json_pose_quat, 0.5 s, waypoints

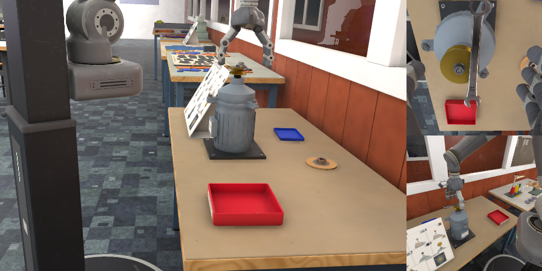R 583 -4 329, 0 0 -100, 85 -53 0, 136, tips 0 -81 176, 30 78 178, 0 78 178, -30 78 178. Base. Camera -317 -1035 488, 55 77 -31, 82 -57 4
{"arm": {"position": [0.583, -0.004, 0.329], "rotation": [0.002, -0.875, -0.483, -0.001], "gripper": 0.136, "thumb": [0.000, -0.081, 0.176], "index": [0.030, 0.078, 0.178], "middle": [0.000, 0.078, 0.178], "ring": [-0.030, 0.078, 0.178]}, "base": [0.000, 0.000, 0.000]}

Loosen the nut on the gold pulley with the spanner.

{"arm": {"position": [0.609, 0.039, 0.319], "rotation": [0.002, -0.875, -0.485, 0.002], "gripper": 0.102, "thumb": [0.000, -0.067, 0.176], "index": [0.030, 0.056, 0.178], "middle": [0.000, 0.054, 0.178], "ring": [-0.030, 0.056, 0.178]}, "base": [0.000, 0.000, -0.001]}
